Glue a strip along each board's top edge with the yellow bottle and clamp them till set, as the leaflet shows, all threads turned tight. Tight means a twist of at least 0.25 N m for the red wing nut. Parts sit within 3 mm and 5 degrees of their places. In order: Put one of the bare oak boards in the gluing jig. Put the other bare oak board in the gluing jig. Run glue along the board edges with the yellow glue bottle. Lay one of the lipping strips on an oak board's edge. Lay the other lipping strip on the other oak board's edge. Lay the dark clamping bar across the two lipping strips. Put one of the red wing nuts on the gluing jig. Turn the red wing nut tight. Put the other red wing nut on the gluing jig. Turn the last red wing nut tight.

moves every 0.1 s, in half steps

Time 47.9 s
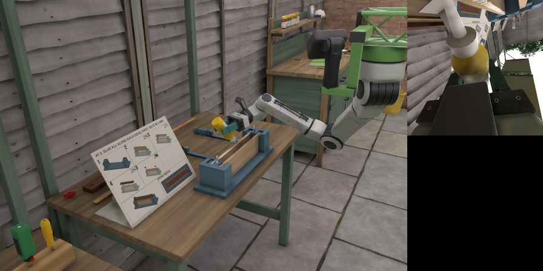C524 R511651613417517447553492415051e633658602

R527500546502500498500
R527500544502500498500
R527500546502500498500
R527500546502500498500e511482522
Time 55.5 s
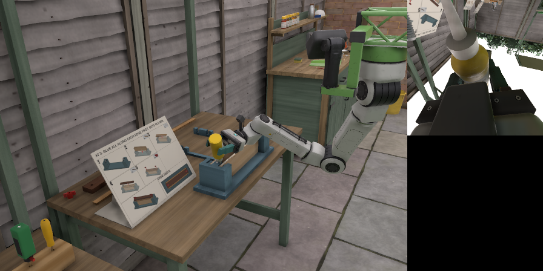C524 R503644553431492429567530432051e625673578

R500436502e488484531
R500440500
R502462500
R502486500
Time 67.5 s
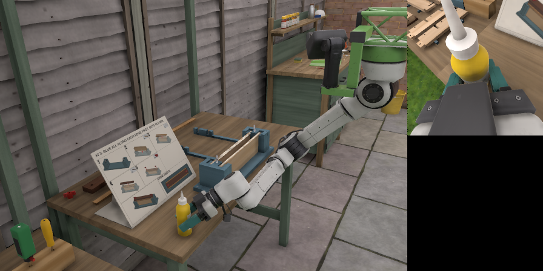C524 R472690501416550477473499596053e583655571

R500500500500500500540
R500500500500500498537
hold
R500498500500500500500
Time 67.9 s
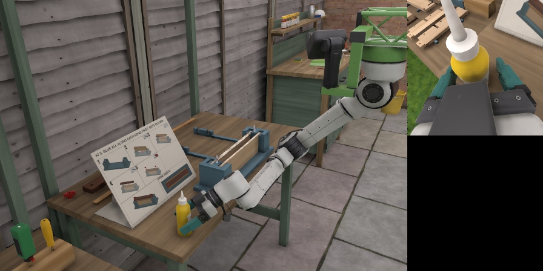C524 R472690501417551477473499596089e582655572

hold
R502500500
R514492504
R535480508
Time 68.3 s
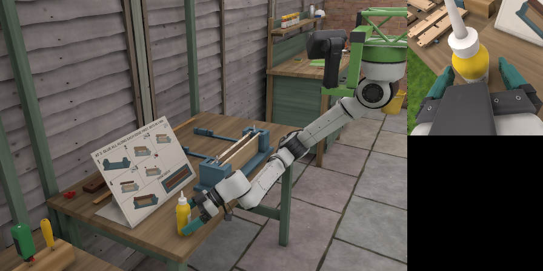C524 R474689501417551477473499596094e583655572

R555466515
R566458518e537506545
R560440517500500502500e527494546
R543414513502498502500
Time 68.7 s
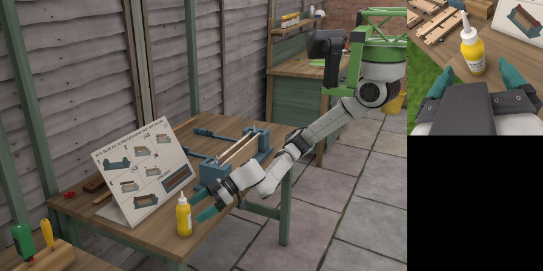C524 R486680505416550477473499596094e590656581

R523394509509496493500
R509384505517492478500e419396539
R506380501522490466500e398360530
R508376499525488461500e400346514
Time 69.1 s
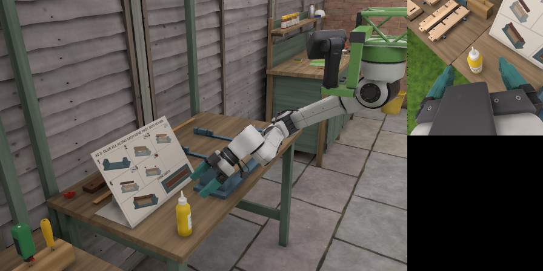C524 R489654506427565480467493594094e578638589

R508374499525488461500e414348498
R508374499523488460500e427348487
R514374500523486458500
R524376503523484456500
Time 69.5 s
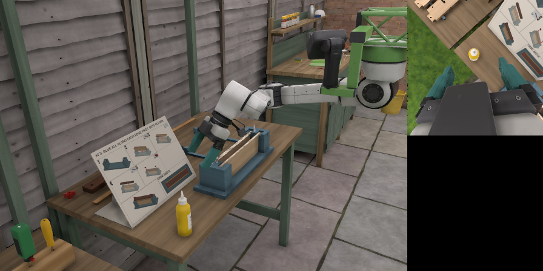C524 R491632506447584486457488590094e562607587

R553392510522482454500
R590420519520480450500
R616452526518480452500
R623480529517482456500e532366536
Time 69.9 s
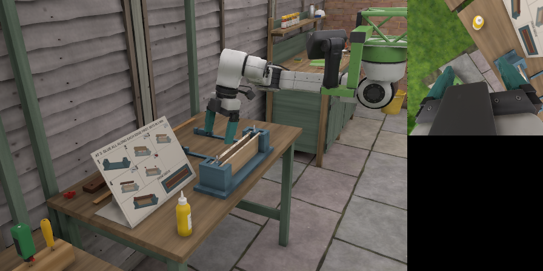C524 R511615510483598495440494580094e559588584

R611496528513486463500e539364541
R590498525509492473500e529420526
R553502514504494482500
R521500507
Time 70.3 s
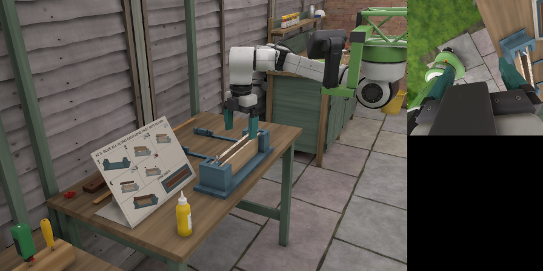C524 R526614514499600500434499575094e564570590

hold
hold
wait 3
R500502500
hold
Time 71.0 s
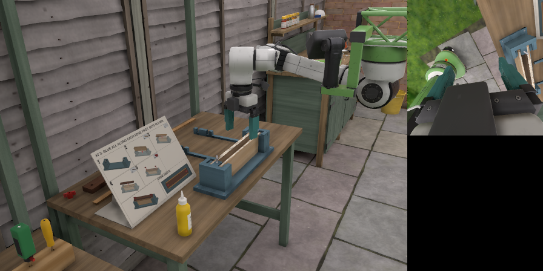C524 R526614514500600500434500575094e565571590

hold
hold
hold
B502499500
B504499500
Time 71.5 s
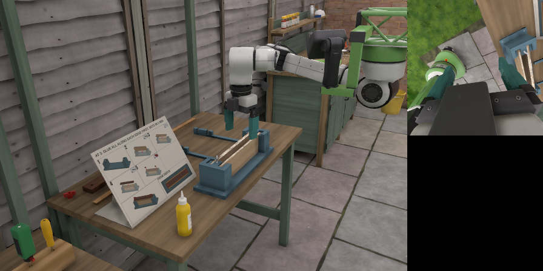C524 R526615515500600500434500575094e564571591

B507498500
B510497500
B512496500
B515494500
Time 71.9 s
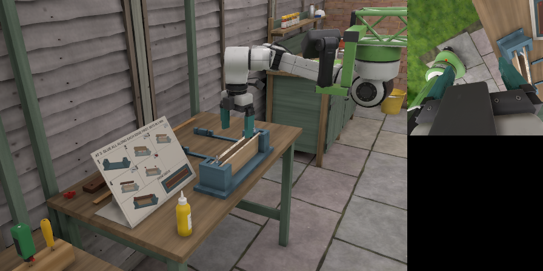C524 R523615519500600500434500576094e561571594

B518494500
B521493500
R498500498 B523492500
B525491499
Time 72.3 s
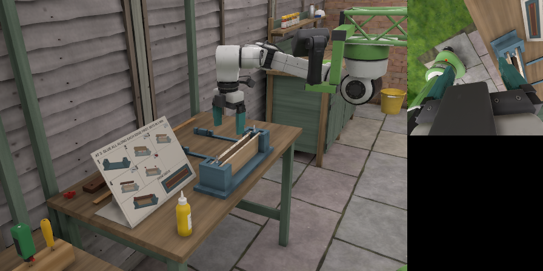C524 R517615525500600500434500575094e555571601

B527491499
B529490500
B531489500
B533489500
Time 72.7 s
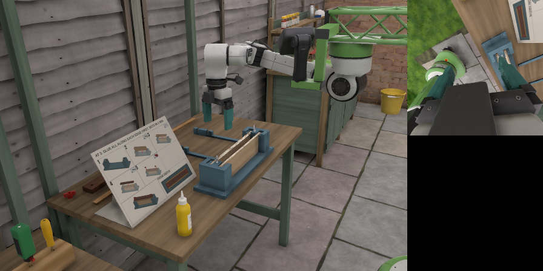C524 R507615537500600500435500576094e547571611

B535488500
B536488500
B538487499
B539487499
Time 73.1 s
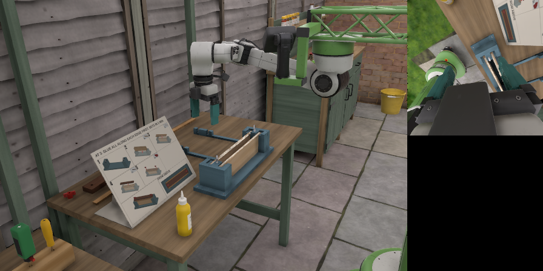C524 R497615548500600500435500576094e536571624

B539487500
B540486500
B541486500
B541486499
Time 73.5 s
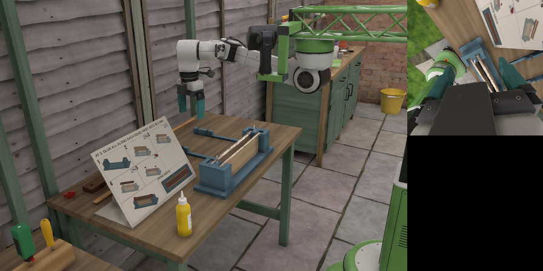C524 R483615564500600500435500576094e523571638

B540486499
B540486500
B541486500
B540486499
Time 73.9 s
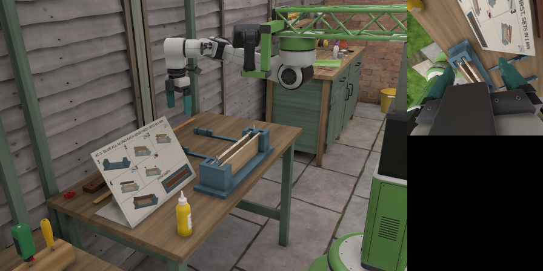C524 R471615579500600500435500576094e511571652

B539487499
B539487500
B538487500
B536488500
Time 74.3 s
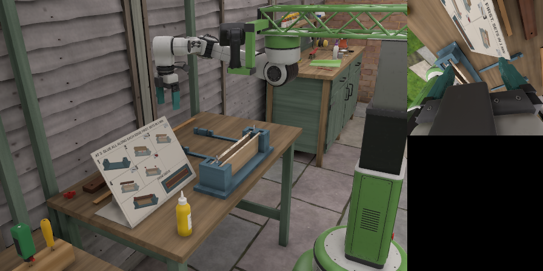C524 R460615593500600500435500576094e500571666

B534488500
B533489500
B531489499
B529490499
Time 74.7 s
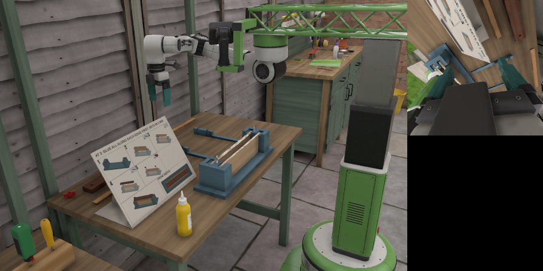C524 R450615604500600500435500576094e490571678

B527491500
B525491500
R502498500 B523492500
B521493500
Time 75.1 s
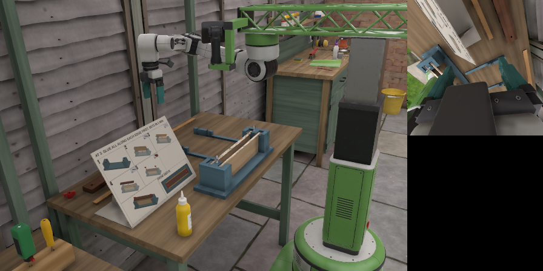C524 R443615613500600500435500576094e482571687

B518494500
B515495500
B512496500
B510497500
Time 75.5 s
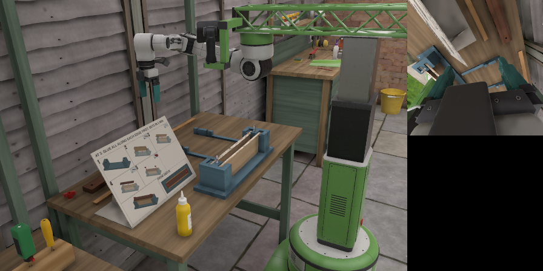C524 R438615618500600500435500576094e477571693

B507498500
B504498500
hold
hold
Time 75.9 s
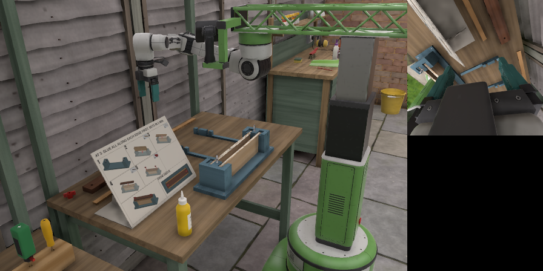C524 R437615619500600500435500576094e476571694

hold
hold
R489516491500498498468
R476534479498494498500
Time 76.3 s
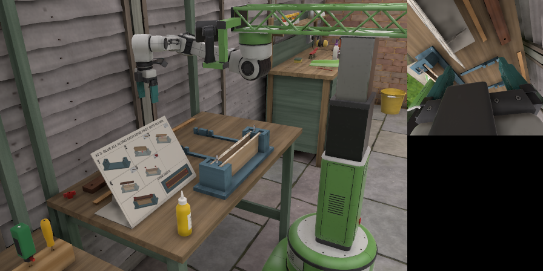C524 R436617618501600500434500575094e475571694

R460556465496490496500
R451570456495486493500
R443582451495484493500
R441584449494484495500e467550438
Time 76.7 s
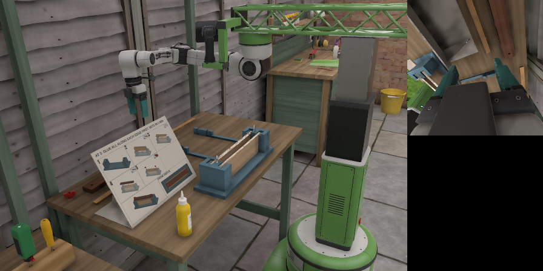C524 R425632609506600497427506568072e468582684

R439586449494484495500e469548434
R439584449494484495500e474548431
R439586449494484495500e477550423
R440588447494486495500e481548417
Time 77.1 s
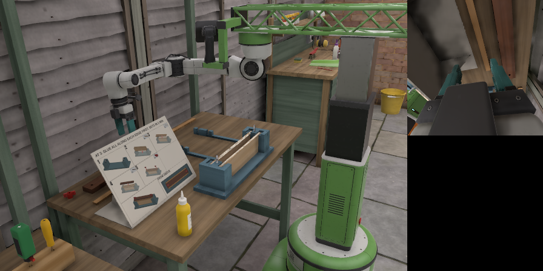C524 R412650598511599494420513559062e463592669

R441580449494486497500
R445574453492486497500
R458560463494488497500
R471542475496492500500
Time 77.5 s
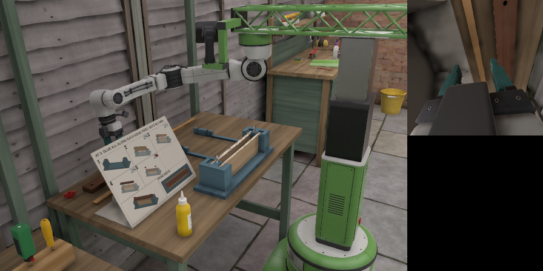C524 R402665589515598491416518551062e460600650

R483520486
hold
hold
hold
R500500500
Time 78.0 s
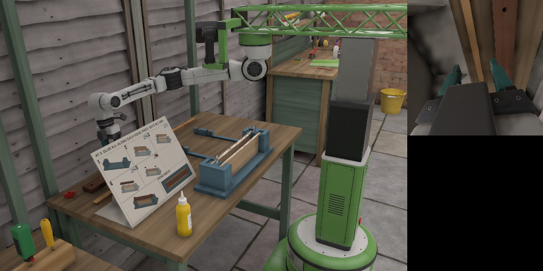C524 R401666588515598491415517550062e460602646

R502502500500500500484
R508518503
R517538508
R527562513e507530531
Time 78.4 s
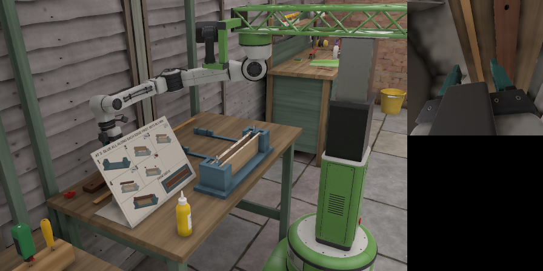C524 R402670589515598491415517550062e460604648

R534576516500498500500
R533582512
R527582511
R517574508
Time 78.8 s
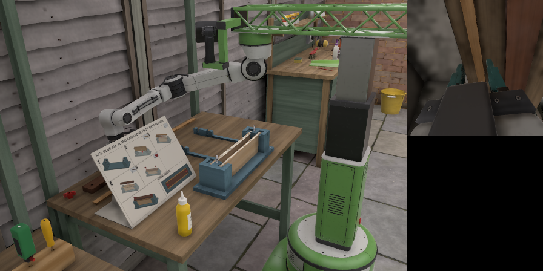C524 R409687592515598491415517549046e463614654

R509564505e507530493
R504550500
R500536500
R498518500
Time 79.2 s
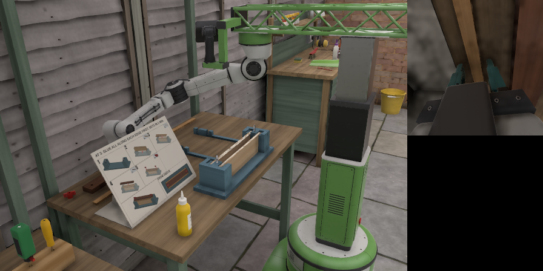C524 R410699592515598491415517549046e464619652

R500506500
hold
hold
R502502500498500500460
R502502500498500500460
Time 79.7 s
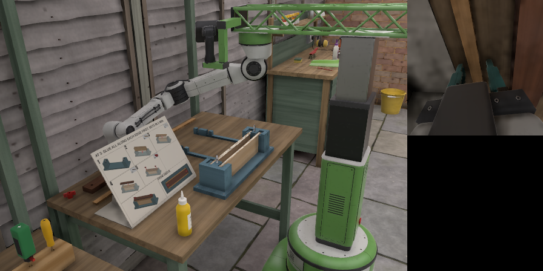C524 R410699592515599491415517549046e464619652

R502502500500500498460
hold
R502502498500500500462
R500500498
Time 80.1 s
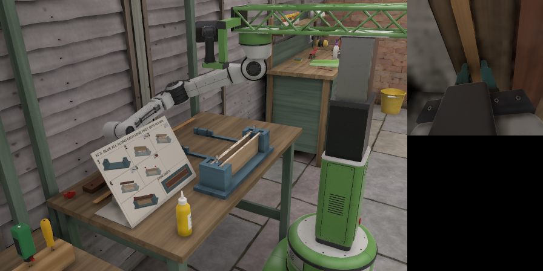C524 R410699592515598491415518549025e464619652

hold
hold
R500486500
R500462502
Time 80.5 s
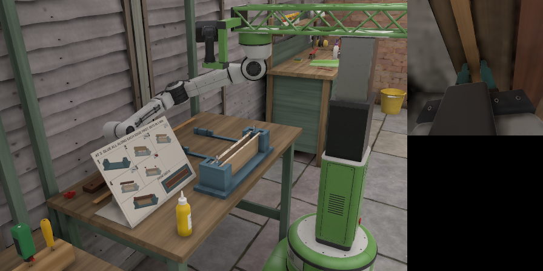C524 R410699592515598491415517549024e464619652

R496432520
R491412545e492454551
R484402569e495444564
R483404581e501446566
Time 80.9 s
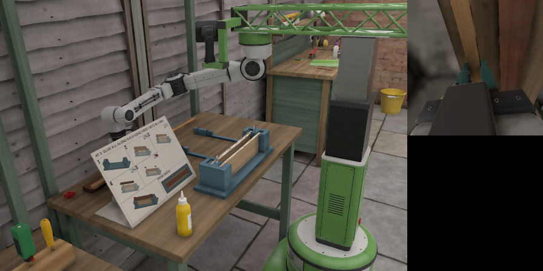C524 R408682600514599491415517549024e463611662

R482406589e505450565
R482408591e507450559
R482410589e510452553
R482412587e509450545
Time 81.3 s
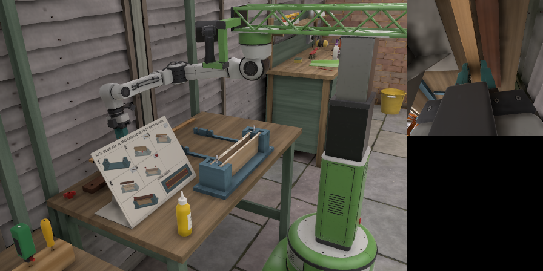C524 R404663619514599491415517549024e465600675

R483424577
R487440559
R494464536
R498484514
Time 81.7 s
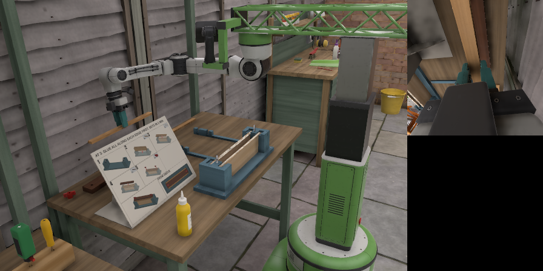C524 R402650632515598491415517549024e467593681

hold
hold
hold
B496498500
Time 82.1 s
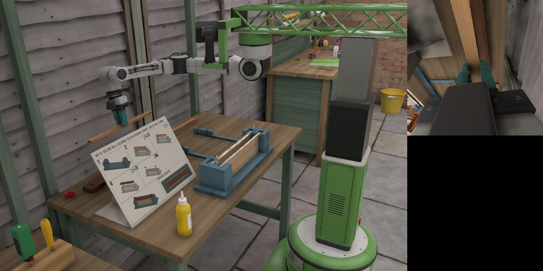C524 R402650632515598491415517549024e467593681

B484494500
B470489500
B461486500
B459485500
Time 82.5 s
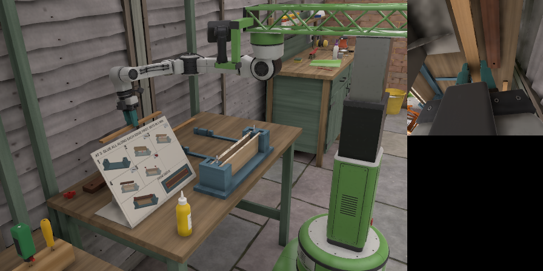C524 R416650629515599491415517549024e479593679

B464487500
B475491500
B489494500
B497490500
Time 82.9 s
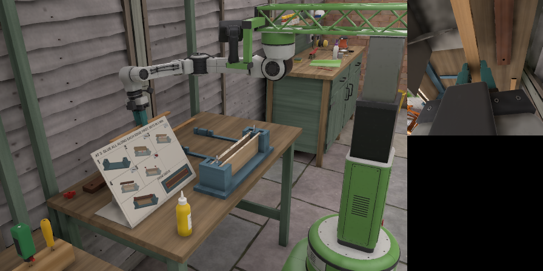C524 R425650628515599491415517549024e491593678

B498478500
B498465500
B499455500
B500448501
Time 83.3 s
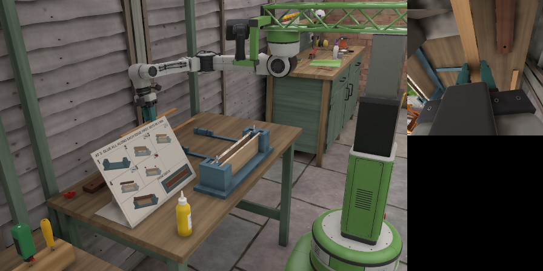C524 R434650643515599491415517549024e499593690

B500444501
B500443500
B500445500
B499452500
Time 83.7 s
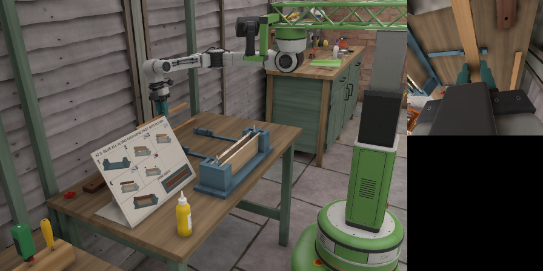C524 R447650663515599491415517549024e511593710

B499461500
B500473500
B500487500
R498500498
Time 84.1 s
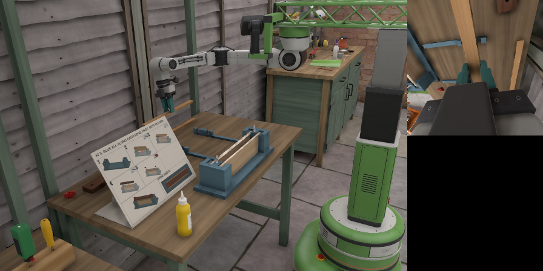C524 R452650671515599491415517549024e517593720

hold
hold
hold
hold
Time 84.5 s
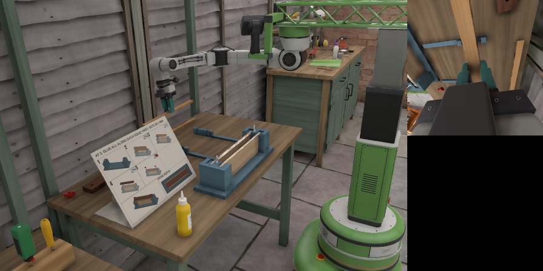C524 R452650671515599491415517549024e517593720

R523498497 B500500500
R547496491
R574494486
R593492478e530500556
